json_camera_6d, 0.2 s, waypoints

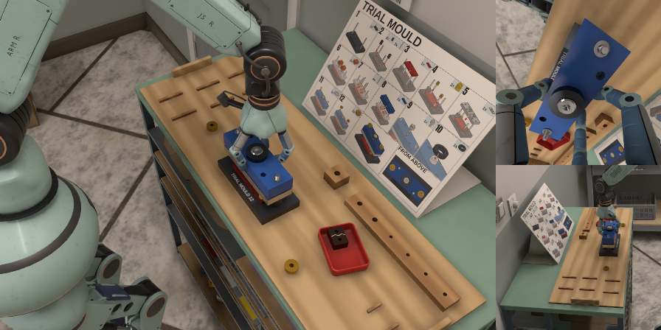R 32 -22 1010, 2 66 75, 85 -40 33, 54, tips 0 -50 146, 21 17 144, -21 17 144. Base. Camera 848, -2 -66 -75
{"arm": {"position": [0.032, -0.022, 1.010], "rotation": [-0.519, -0.637, 0.570, 0.854, -0.400, 0.332], "gripper": 0.054, "thumb": [0.000, -0.050, 0.146], "index": [0.021, 0.017, 0.144], "middle": [-0.021, 0.017, 0.144]}, "base": [0.000, 0.000, 0.000]}

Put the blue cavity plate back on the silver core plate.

{"arm": {"position": [0.033, -0.020, 1.013], "rotation": [-0.519, -0.636, 0.571, 0.854, -0.398, 0.334], "gripper": 0.039, "thumb": [0.000, -0.013, 0.136], "index": [0.023, -0.005, 0.139], "middle": [-0.022, -0.006, 0.139]}, "base": [0.000, 0.000, 0.000]}
